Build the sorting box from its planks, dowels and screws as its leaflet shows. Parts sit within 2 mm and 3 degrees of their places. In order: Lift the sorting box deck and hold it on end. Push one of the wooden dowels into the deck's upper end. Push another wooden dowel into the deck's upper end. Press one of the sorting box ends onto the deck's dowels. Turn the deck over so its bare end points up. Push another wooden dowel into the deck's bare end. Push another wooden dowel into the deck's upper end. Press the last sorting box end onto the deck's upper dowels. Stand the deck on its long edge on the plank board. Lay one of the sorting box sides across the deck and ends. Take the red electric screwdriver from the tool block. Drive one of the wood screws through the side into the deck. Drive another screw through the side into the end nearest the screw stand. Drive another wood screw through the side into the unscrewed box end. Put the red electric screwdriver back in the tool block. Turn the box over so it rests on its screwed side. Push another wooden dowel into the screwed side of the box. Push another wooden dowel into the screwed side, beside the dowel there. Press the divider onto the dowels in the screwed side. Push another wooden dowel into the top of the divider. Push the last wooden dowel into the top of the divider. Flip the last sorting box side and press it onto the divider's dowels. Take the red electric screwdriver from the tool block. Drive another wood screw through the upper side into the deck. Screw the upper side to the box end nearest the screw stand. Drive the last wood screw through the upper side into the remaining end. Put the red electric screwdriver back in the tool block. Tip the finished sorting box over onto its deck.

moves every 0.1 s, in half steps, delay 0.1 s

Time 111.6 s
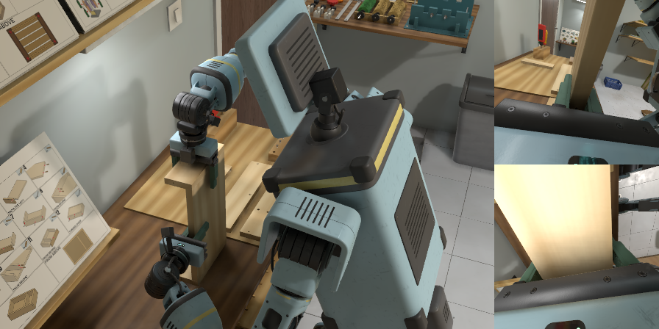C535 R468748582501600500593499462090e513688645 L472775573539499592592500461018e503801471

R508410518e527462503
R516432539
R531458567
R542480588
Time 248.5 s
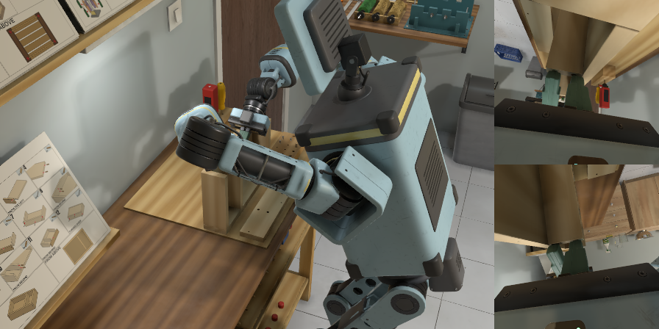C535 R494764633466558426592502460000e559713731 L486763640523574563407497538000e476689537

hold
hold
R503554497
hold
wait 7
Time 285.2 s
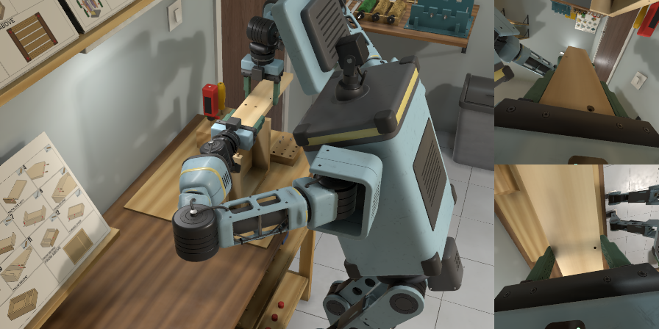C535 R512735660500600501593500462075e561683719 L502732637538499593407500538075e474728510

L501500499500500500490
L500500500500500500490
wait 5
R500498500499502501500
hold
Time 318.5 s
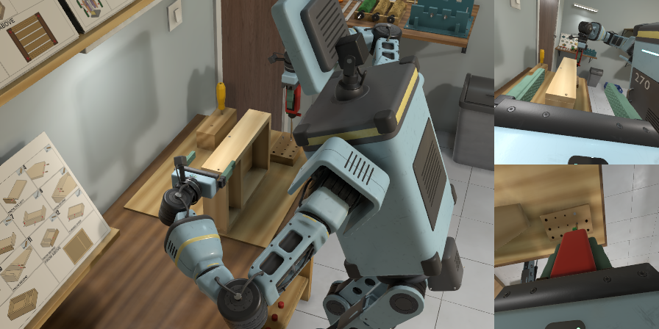C535 R539772722500600499538501592042e614723741 L479742599538500592592500462105e499758485

R499444499
R496430496e485478502
R490416493e476468502 Le501496499
R483406489e465460500
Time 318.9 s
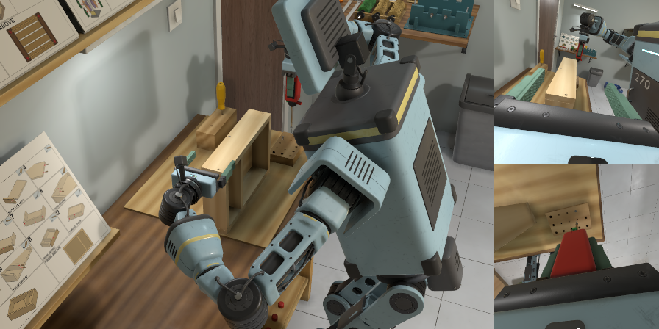C535 R539759721500600499538501592042e613721741 L479741599538500592592500462105e499758485

R478402482
R475398480
R474396481
R474400481
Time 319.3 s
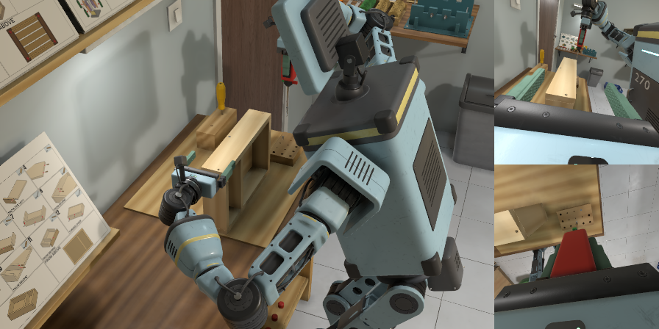C535 R534738718500600500538500592042e604712741 L479742599538500592592500462105e499758485

R474400481e451442485
R471410476e454442482
R469422466e457438476
R464442453e454442473
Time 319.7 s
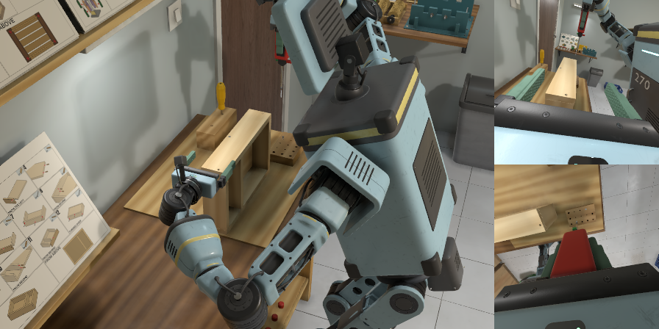C535 R528718713500600499539500592042e593700738 L479742599538500592592500462105e499758485

R458462442e451454474
R452480428e444462472
R450498421e442468471
R453510424e447474472
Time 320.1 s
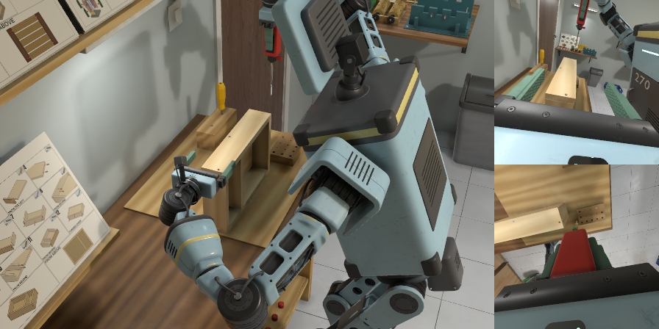C535 R518711699500600500539500592042e582690732 L479742599538500592592500462105e499758485

R461516436500500500500
R476520458
R489518482
R498510496
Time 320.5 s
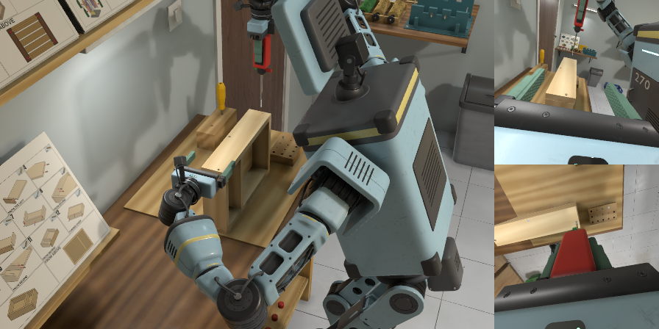C535 R511714688501600500539499592042e573686727 L479742599538500592592500462105e499758485

R501502499
hold
hold
R503504500
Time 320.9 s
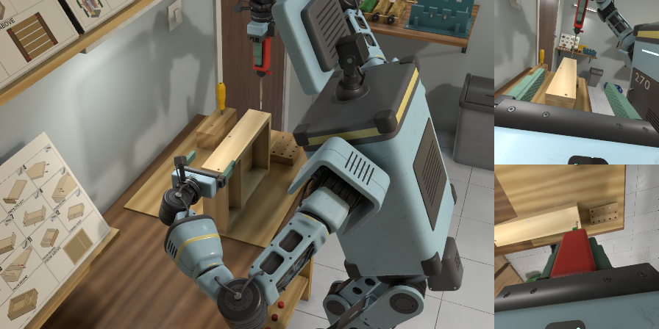C535 R511716687500600500539500592042e572686727 L479742599538500592592500462105e499758485

R507510498
R507514498
R507520498
R504526498
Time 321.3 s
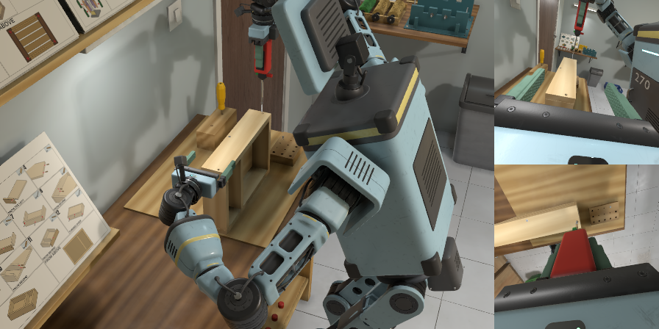C535 R512719687500600500539500592042e573687728 L479742599538500592592500462105e499758485

R500530500
R499530501
R500528500
R500522500
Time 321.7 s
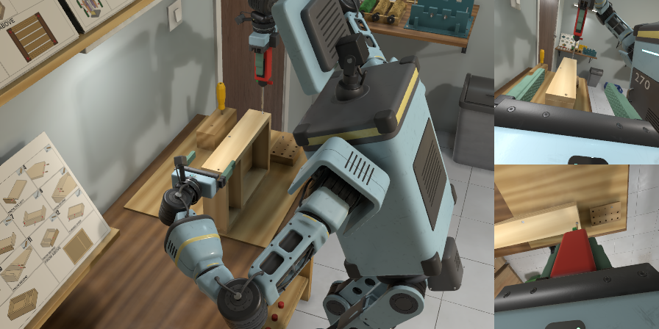C535 R513724687500600500539500592042e573690730 L479742599538500592592500462105e499758485

R499526501
hold
R497526503
R499528501e506502503
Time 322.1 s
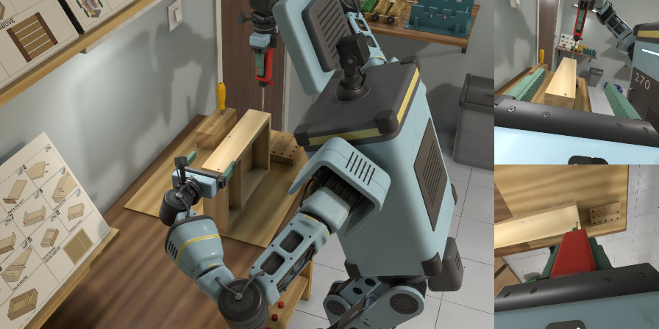C535 R513724687500600500538500592042e573691730 L479742599538500592592500462105e499758485

Re506502503
R496528502
R496528502
R496530502
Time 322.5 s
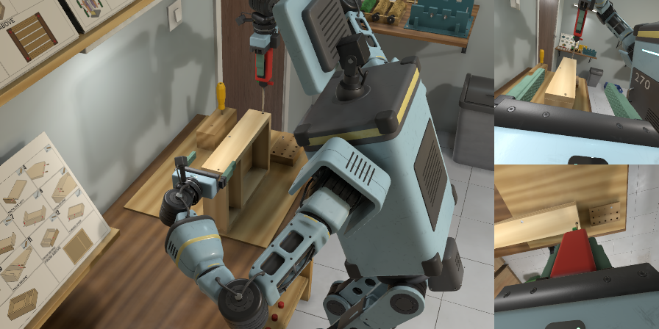C535 R513725687500600501538499592042e574690730 L479742599538500592592500462105e499758485

hold
hold
R497530503
hold
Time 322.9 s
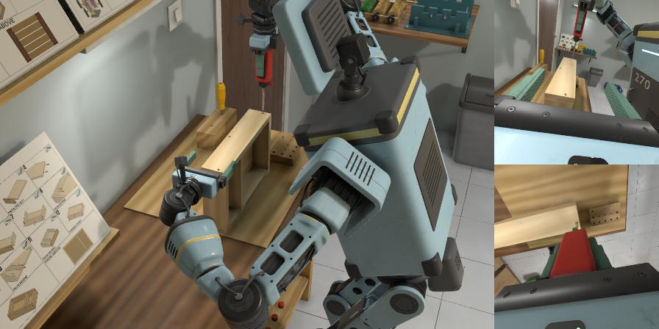C535 R513725687500600501538499592042e574690730 L479742599538500592592500462105e499758485

hold
R496530502
hold
R496530502
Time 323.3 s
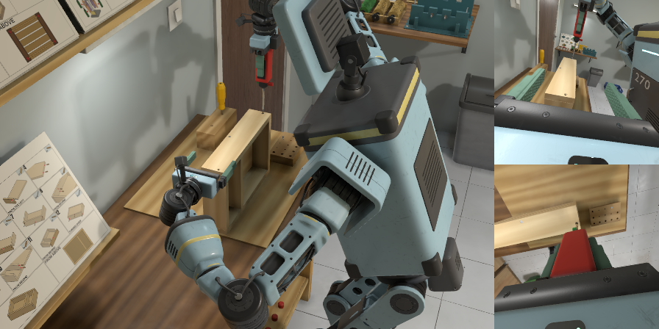C535 R513725687500600501538499593042e574690730 L479742599538500592592500462105e499758485

hold
R497530503
R497530503
hold
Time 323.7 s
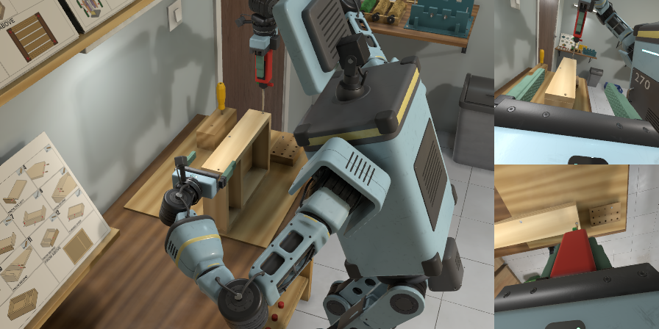C535 R513726687500600501538499593042e574690730 L479742599538500592592500462105e499758485

R496530502
R496530502
R496530502
R497532503
